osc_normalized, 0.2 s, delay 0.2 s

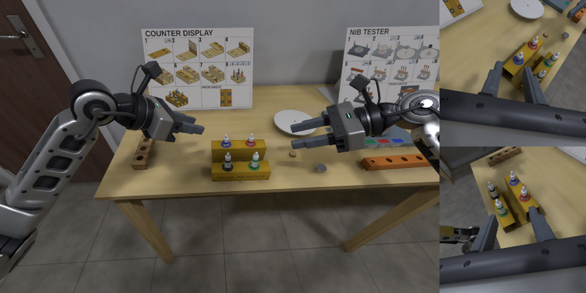R 450 -186 917, 22 85 -49, 97 -25 0, 50. L 473 63 932, 46 -68 -58, -83 -56 0, 32. Base. Head 0 45. Camera 122 0 1206, 71 0 -70, 0 -100 0

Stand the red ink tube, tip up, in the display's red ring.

done
